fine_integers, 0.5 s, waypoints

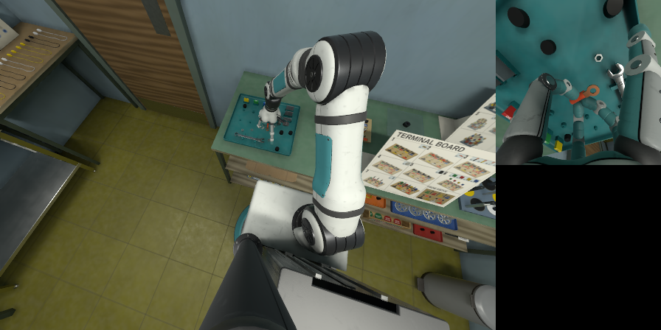R 528 250 52, 0 0 -100, -14 99 0, 9, tips 0 -12 132, 102 -33 138, 7 10 133, -8 11 133, -103 -33 137. Base. Camera -4 206 817, 35 10 -93, 28 -96 0
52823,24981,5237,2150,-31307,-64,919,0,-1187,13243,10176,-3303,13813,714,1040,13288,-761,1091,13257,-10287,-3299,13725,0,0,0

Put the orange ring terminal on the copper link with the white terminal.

55831,11272,9237,-10436,-29613,-587,0,0,-1048,13160,10240,-3302,13765,667,909,13203,-672,936,13208,-10257,-3284,13747,-8,-69,1
